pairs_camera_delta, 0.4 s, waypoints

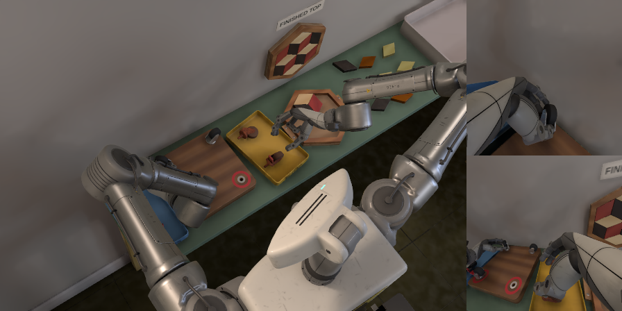R 147 -49 1512, -61 67 43, -58 -74 35, 45, tips 13 20 135, 25 81 136, 7 82 136, -11 43 71. L -221 26 1560, -2 -51 86, 99 10 8, 38, tips 14 -23 133, 27 -82 136, 5 -73 133, -11 -46 61. Camera 1446, 6 -49 -87

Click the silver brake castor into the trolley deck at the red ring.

R: position x=+0 y=+0 z=+0 grip=-1 thumb thumb_x=+0 thumb_y=+0 thumb_z=+0 index index_x=+0 index_y=+0 index_z=+0 middle middle_x=+0 middle_y=+0 middle_z=+0 ring ring_x=+0 ring_y=+0 ring_z=+0 | L: position x=+4 y=-10 z=-33 rotation rx=+0.0 ry=+0.0 rz=+0.2 grip=+15 thumb thumb_x=-1 thumb_y=+7 thumb_z=+1 index index_x=-2 index_y=-4 index_z=+0 middle middle_x=+1 middle_y=-12 middle_z=+2 ring ring_x=+0 ring_y=+3 ring_z=+9
